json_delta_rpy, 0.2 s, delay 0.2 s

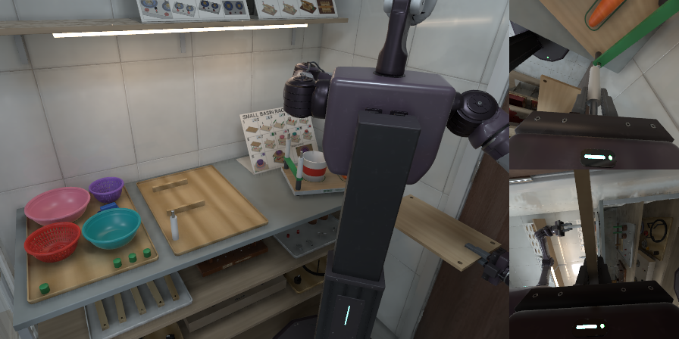R 150 -388 43, 70 71 0, 0 0 -100, 12. L 526 -55 211, -13 -32 -94, 93 -37 -1, 23. Base. Camera -909 110 823, 85 21 -48, 26 -97 2

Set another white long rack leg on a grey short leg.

{"right": {"position": {"x": -0.1, "y": 0.8, "z": 0.3}, "grip": 0.00}, "left": {"position": {"x": 0.3, "y": 0.3, "z": -2.2}, "grip": 0.00}}
